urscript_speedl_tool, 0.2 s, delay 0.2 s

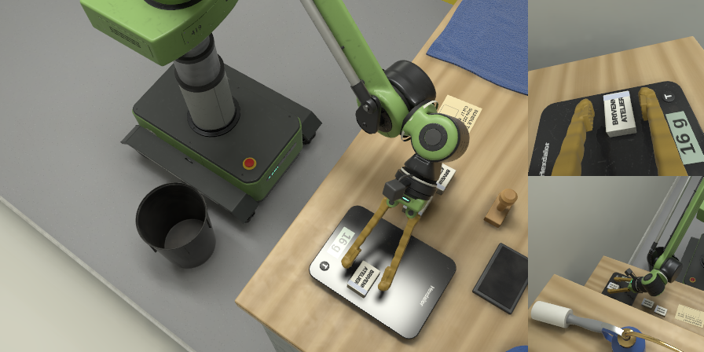R 80 906 277, -47 60 -65, -81 0 59, 56. Camera 966, -10 88 46, 99 11 0

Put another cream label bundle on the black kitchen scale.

speedl(in_tool([-0.128, -0.011, -0.194, -0.02, 0.05, -0.03]), a=5)
rq_move(107)
